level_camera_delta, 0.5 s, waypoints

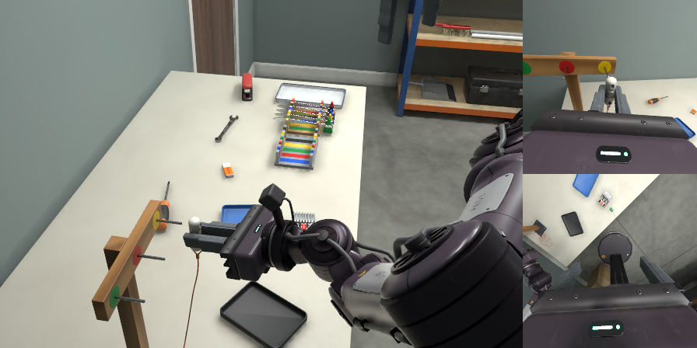R 238 298 832, 0 100 0, 75 0 67, 110. L -95 526 583, -90 21 38, 39 0 92, 17. Camera 1657, 0 58 81, 100 0 0

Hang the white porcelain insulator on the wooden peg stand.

R500500500500500500500 L495499499500500500483
